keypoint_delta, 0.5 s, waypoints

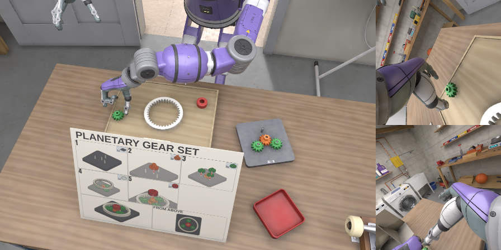R -332 630 752, 19 53 -82, -97 0 -23, 96, tips 15 -12 123, 21 106 124, 4 106 125, -13 107 122. L -241 844 585, -16 91 -39, 92 0 -39, 42, tips 15 -7 124, 15 -86 126, 6 -44 74, -10 -40 66. Base. Camera 905, 0 85 52, 100 0 0

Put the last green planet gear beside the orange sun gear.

L502531499487501504507500498t500492500i500507500m500500499r500500499
